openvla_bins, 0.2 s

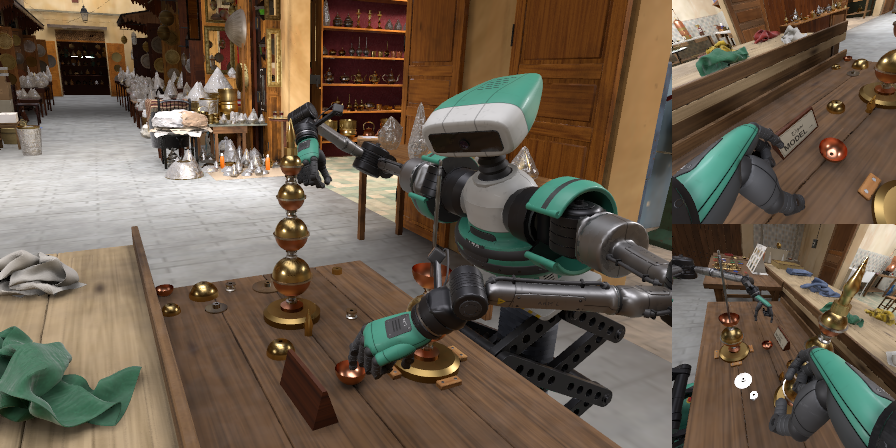R -25 -89 1259, 40 91 13, -26 25 -93, 16, tips 17 25 106, 17 69 108, 6 43 74, -10 40 66, -21 39 60. L 74 235 851, -5 75 66, 100 0 8, 50, tips 15 -2 125, 15 -91 126, 7 -44 74, -10 -40 66, -21 -39 59. Base. Camera 578, 2 -96 -29

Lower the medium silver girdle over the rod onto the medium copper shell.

102 140 153 128 129 127 43 128 128 128 128 128 128 128 128 128 128 128 128 128 128 128 128 128 128 128 128 128 133 128 128 128 128 128 128 128 128 128 128 128 128 128 128 128 128 128 128
